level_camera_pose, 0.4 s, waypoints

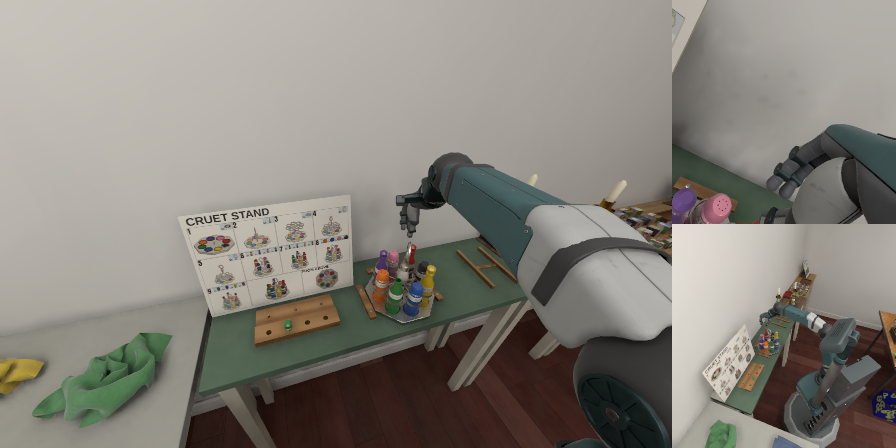R 203 360 517, 0 100 0, 1 0 100, 19, tips 14 29 125, 25 61 126, 7 64 125. Base. Camera 570, 0 55 83, 100 0 0
R551590379500600500501500600019t500500500i500500500m500500500 B500500500

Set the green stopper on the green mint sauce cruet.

R518597360500600500476500597031t501495500i499508499m500505500
